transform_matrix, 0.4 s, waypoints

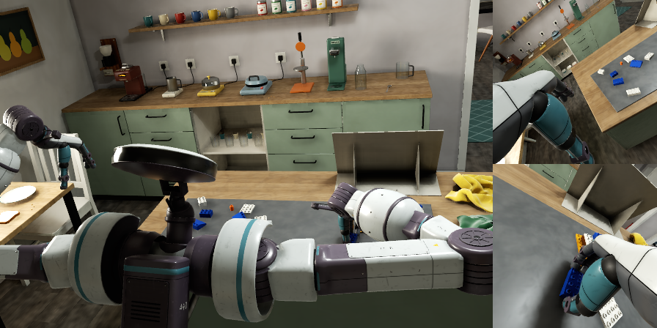R 602 -377 34, 1 0 -100, 98 -19 1, 60, tips 21 18 153, 34 98 154, 9 99 154. L 361 459 395, 0 0 -100, -100 1 0, 119, tips 21 14 152, 30 -130 154, 6 -130 154. Base. Camera -707 -503 962, 85 31 -42, 28 -95 -13
right matrix: 0.191 0.982 0.007 0.602 0.982 -0.191 -0.003 -0.377 -0.002 0.007 -1.000 0.034; gripper: 0.060; thumb: 0.021 0.018 0.153; index: 0.034 0.098 0.154; middle: 0.009 0.099 0.154
left matrix: -0.007 -1.000 0.003 0.361 -1.000 0.007 -0.002 0.459 0.002 -0.003 -1.000 0.395; gripper: 0.119; thumb: 0.021 0.014 0.152; index: 0.030 -0.130 0.154; middle: 0.006 -0.130 0.154
base: 0.000 0.000 0.000

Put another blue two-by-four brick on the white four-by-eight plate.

right matrix: 0.183 0.983 0.007 0.604 0.983 -0.183 -0.003 -0.377 -0.002 0.008 -1.000 0.053; gripper: 0.044; thumb: 0.022 0.032 0.152; index: 0.033 0.090 0.154; middle: 0.009 0.091 0.153
left matrix: -0.008 -1.000 0.003 0.361 -1.000 0.008 -0.002 0.459 0.002 -0.003 -1.000 0.395
